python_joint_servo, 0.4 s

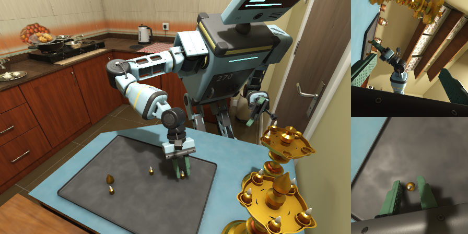R joints 83 88 -74 120 -122 53 47, 465 -453 36, 46 -3 -89, -7 -100 -1, 28. L joints 9 10 -32 130 -103 24 -153, 348 -37 121, 53 -82 21, 2 26 97, 110. Torso joints 379. Base. Camera 858 -633 578, -77 31 -56, 38 93 -1
right.servo_j([1.454, 1.534, -1.289, 2.093, -2.126, 0.923, 0.825])
right.gripper.move(0.028)
left.servo_j([0.166, 0.177, -0.551, 2.272, -1.797, 0.426, -2.677])
left.gripper.move(0.110)
torso.move(0.379)
base.move(0.000, 0.000, 0.000)

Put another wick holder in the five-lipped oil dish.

right.servo_j([1.445, 1.530, -1.294, 2.088, -2.139, 0.913, 0.832])
left.servo_j([0.166, 0.177, -0.551, 2.272, -1.797, 0.426, -2.678])
